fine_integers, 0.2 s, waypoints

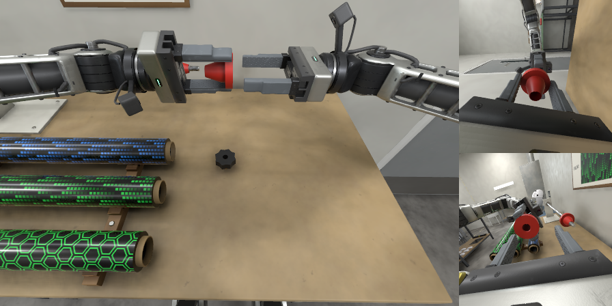R 448 -36 206, 2 100 0, 100 -2 -4, 76. L 431 8 216, -1 -100 0, 27 0 -96, 55. Base. Head 0 51. Camera 116 0 388, 63 0 -78, 0 -100 0
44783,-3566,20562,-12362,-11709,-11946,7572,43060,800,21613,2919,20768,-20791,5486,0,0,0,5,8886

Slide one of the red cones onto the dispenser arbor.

42931,-82,21455,-12334,-11712,-11838,7572,43049,857,21619,2896,20846,-20687,4500,2,2,0,23,8872
